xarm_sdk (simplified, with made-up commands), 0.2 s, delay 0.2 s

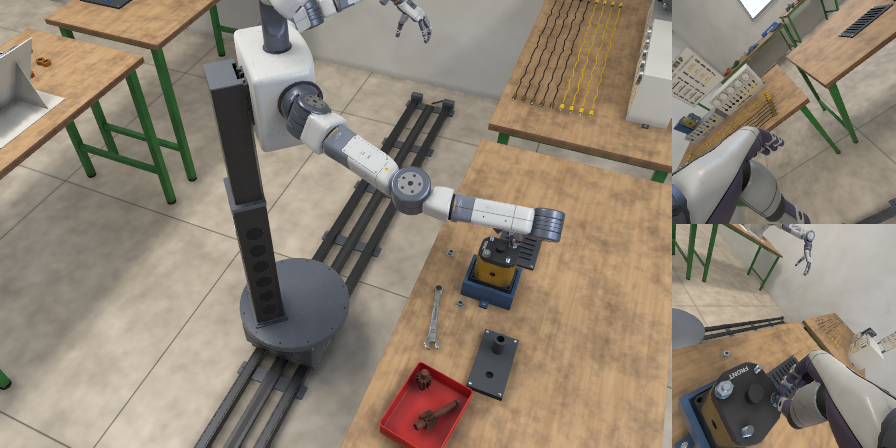R 514 -593 185, 3 7 -100, 29 95 7, 0, tips 13 42 122, 17 57 123, 6 44 64, -10 41 57, -22 41 52. L 644 426 217, 1 0 -100, -76 65 -1, 96, tips 15 10 123, 21 -103 125, 4 -104 126, -13 -104 122, -29 -103 103. Base. Camera -216 -1457 1372, 19 66 -73, 95 -30 -3
right.set_servo_cartesian([513.8, -592.7, 185.4, 175.7, 0.3, 163.1])
right.set_gripper_position(0)
right.move_thumb(12.6, 42.1, 121.7)
right.move_index(17.4, 56.6, 123.1)
right.move_middle(6.1, 44.1, 64.1)
right.move_ring(-9.8, 41.4, 57.0)
right.move_little(-21.6, 40.7, 51.6)
left.set_servo_cartesian([644.3, 426.1, 217.1, -179.7, 0.2, -130.7])
left.set_gripper_position(850)
left.move_thumb(14.9, 9.8, 123.4)
left.move_index(20.8, -103.3, 124.9)
left.move_middle(3.9, -104.4, 125.7)
left.move_ring(-12.6, -103.7, 122.1)
left.move_little(-28.5, -102.6, 103.3)
base.move(0.0, 0.0, 0.0)

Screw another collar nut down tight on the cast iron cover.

right.set_servo_cartesian([513.9, -594.6, 180.5, 175.6, 0.2, 125.2])
right.move_thumb(18.5, 64.3, 110.6)
right.move_index(20.3, 35.7, 113.0)
right.move_middle(6.1, 45.0, 62.2)
right.move_ring(-9.8, 42.4, 56.2)
right.move_little(-21.2, 40.8, 51.4)
left.set_servo_cartesian([645.5, 424.8, 217.0, -179.8, 0.2, -130.7])
left.move_thumb(14.9, 9.9, 123.4)
left.move_index(20.7, -103.3, 124.9)
left.move_middle(3.9, -104.5, 125.6)
left.move_ring(-12.5, -103.8, 122.1)
left.move_little(-28.4, -102.7, 103.3)
